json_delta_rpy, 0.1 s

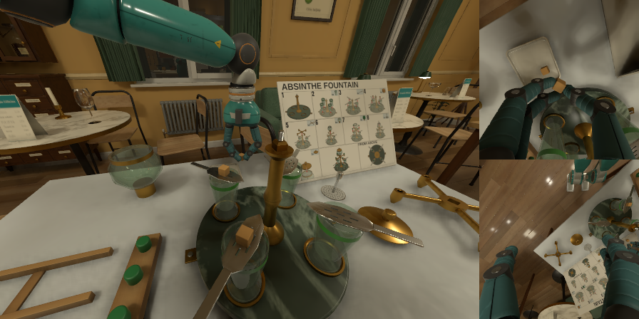R 350 -266 459, 0 0 -100, 0 100 0, 126, tips 0 -75 146, 12 74 147, -12 74 147. L 549 200 88, 1 0 -100, 23 -97 0, 6, tips 0 14 145, 12 -13 147, -12 -5 145. Base. Head 25 30. Camera 189 38 300, 79 37 -50, 42 -91 0

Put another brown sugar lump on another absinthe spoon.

{"left": {"position": {"x": -8.3, "y": -19.2, "z": 12.1}, "rotation": {"roll": 0.1, "pitch": -0.3, "yaw": -0.5}, "grip": 0.00}}
